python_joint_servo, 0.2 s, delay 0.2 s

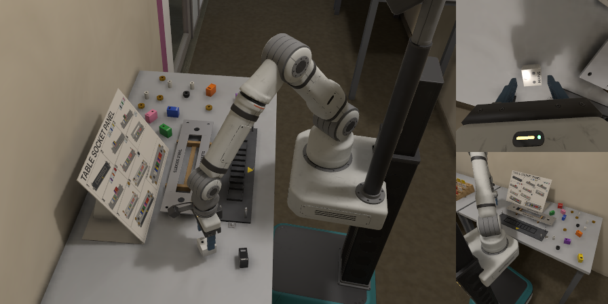R joints -50 35 108 0 37 15, 386 394 64, 0 0 -100, 58 -81 0, 64. Torso joints 480. Base. Camera 179 1176 1145, 14 -72 -68, -98 -20 1
arm.servo_j([-0.880, 0.605, 1.889, -0.004, 0.651, 0.264])
arm.gripper.move(0.064)
torso.move(0.480)
base.move(0.000, 0.000, 0.000)

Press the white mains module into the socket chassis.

arm.servo_j([-0.880, 0.612, 1.891, -0.003, 0.645, 0.264])
